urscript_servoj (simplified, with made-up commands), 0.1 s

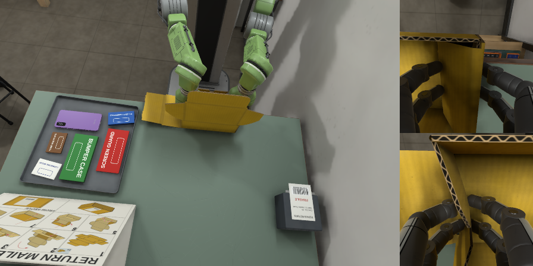R joints -16 -2 68 36 45 -127 -31, 529 -65 17, 0 0 -100, -4 100 0, 0, tips 18 -6 146, 18 8 146, -18 6 146, -18 -8 146. L joints -9 -3 52 65 120 151 38, 509 120 35, 0 -3 -100, -1 100 -3, 43, tips 18 21 147, 18 -38 147, -18 -38 147, -18 21 147. Torso joints 679. Base. Camera 976 -60 808, -41 6 -91, -7 99 10
right: servoj([-0.2868, -0.0407, 1.1848, 0.6356, 0.7912, -2.2191, -0.5378])
right: rq_move(255)
right: set_thumb([0.018, -0.006, 0.146])
right: set_index([0.018, 0.008, 0.146])
right: set_middle([-0.018, 0.006, 0.146])
right: set_ring([-0.018, -0.008, 0.146])
left: servoj([-0.1584, -0.0550, 0.9116, 1.1329, 2.0912, 2.6297, 0.6700])
left: rq_move(167)
left: set_thumb([0.018, 0.021, 0.147])
left: set_index([0.018, -0.038, 0.147])
left: set_middle([-0.018, -0.038, 0.147])
left: set_ring([-0.018, 0.021, 0.147])
set_torso([0.679])
set_base([0.000, 0.000, 0.0000])

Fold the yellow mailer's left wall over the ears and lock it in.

right: servoj([-0.2875, -0.0439, 1.1638, 0.6415, 0.7789, -2.1969, -0.5541])
right: set_thumb([0.019, 0.004, 0.142])
right: set_index([0.018, -0.008, 0.139])
right: set_middle([-0.018, -0.007, 0.140])
right: set_ring([-0.018, 0.007, 0.140])
left: servoj([-0.1362, -0.0579, 0.9149, 1.1351, 2.1079, 2.6354, 0.6520])
left: rq_move(165)
left: set_thumb([0.018, 0.023, 0.147])
left: set_index([0.018, -0.037, 0.147])
left: set_middle([-0.018, -0.038, 0.146])
left: set_ring([-0.018, 0.015, 0.147])
set_base([0.000, 0.000, 0.0003])
